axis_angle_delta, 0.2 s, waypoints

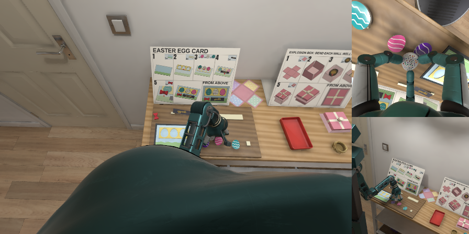R 323 -275 53, 0 -1 -100, 40 92 -1, 37, tips 0 -27 137, 23 13 137, -23 13 136. Base. Camera 91 -21 811, 44 -15 -88, -32 -95 0

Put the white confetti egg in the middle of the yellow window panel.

position: 4.8 8.8 0.0; rotation: 0.07 -0.14 -0.99 6.4; gripper: 2.2; thumb: 0.0 0.2 -0.1; index: -0.3 -0.2 -0.1; middle: 0.3 -0.2 -0.1
base: 0.0 0.0 0.0
